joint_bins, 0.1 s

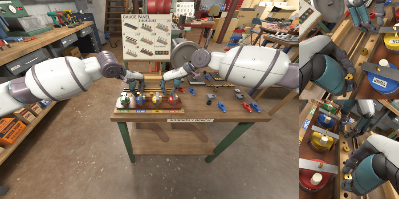R joints 123 50 -92 99 104 -49 -27, 772 -111 36, 2 5 -100, 34 94 6, 14, tips 22 40 154, 34 74 155, 9 73 155. L joints 110 47 -75 110 64 -59 25, 770 72 35, 5 -3 -100, -77 64 -5, 14, tips 22 -40 154, 34 -74 155, 9 -75 156. Torso joints 275. Base. Head 0 43. Camera 261 0 450, 73 0 -68, 0 -100 0

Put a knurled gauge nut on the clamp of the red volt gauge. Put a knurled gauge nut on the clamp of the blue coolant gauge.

128 128 128 128 128 128 128 0 128 128 128 128 128 128 128 128 128 128 128 128 128 128 128 128 0 128 127 128 128 128 128 128 130 128 128 128 128 128 128 128
